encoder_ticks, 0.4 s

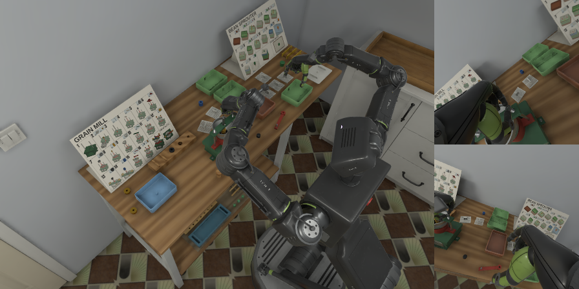R joints 144 71 -108 109 -82 82 -127, 438 -311 320, 4 25 -97, 98 -18 -1, 53, tips 15 0 125, 15 92 125, 7 44 74, -10 40 66, -21 39 60. L joints 114 5 -102 77 76 -74 76, 570 -59 205, 6 0 -100, -100 1 -6, 2, tips 18 -33 106, 18 -58 108, 6 -43 68, -10 -41 61, -22 -41 55. Torso joints 336. Base. Camera -21 680 1287, 40 -43 -81, -75 -67 -1
3686,2855,816,3285,1115,2975,607,53,15,0,125,15,92,125,7,44,74,-10,40,66,-21,39,60,3343,2102,891,2929,2913,1207,2913,2,18,-33,106,18,-58,108,6,-43,68,-10,-41,61,-22,-41,55,336,0,0,2048

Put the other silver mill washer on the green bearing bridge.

3686,2855,816,3285,1115,2975,607,53,15,0,124,15,92,125,7,44,75,-10,40,66,-21,39,60,3339,2103,889,2931,2908,1210,2917,0,18,-35,105,19,-55,107,6,-43,68,-10,-41,61,-21,-40,55,336,0,0,2048
